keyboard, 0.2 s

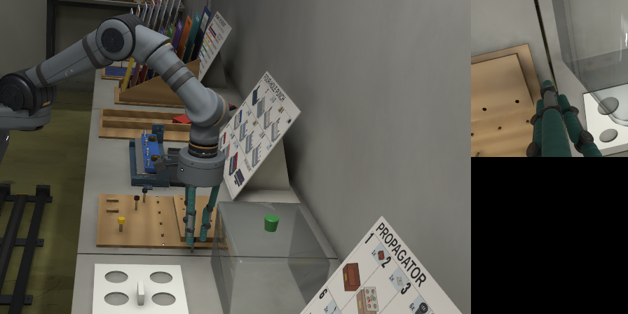R -12 705 1347, 0 100 0, 64 0 -77, 26. Base. Camera 742, 4 35 93, 99 -12 0

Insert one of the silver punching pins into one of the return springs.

> f1 w1
